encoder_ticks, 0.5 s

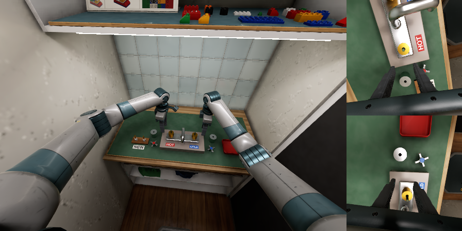R joints 48 9 -36 68 33 -105 126, 708 -138 141, 0 0 -100, -99 12 0, 50. L joints 64 19 -74 67 65 -86 -51, 711 126 139, 1 0 -100, -99 12 -1, 50. Torso joints 933. Base. Camera 140 8 821, 71 7 -70, 9 -100 0
2595,2150,1641,2823,2419,858,3487,50,2779,2259,1202,2809,2784,1068,1465,50,933,0,0,2048

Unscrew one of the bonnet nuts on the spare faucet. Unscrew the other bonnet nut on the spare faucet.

2556,2053,1723,2809,2286,839,3968,50,2798,2210,1138,2795,2810,1099,1013,50,932,0,0,2048
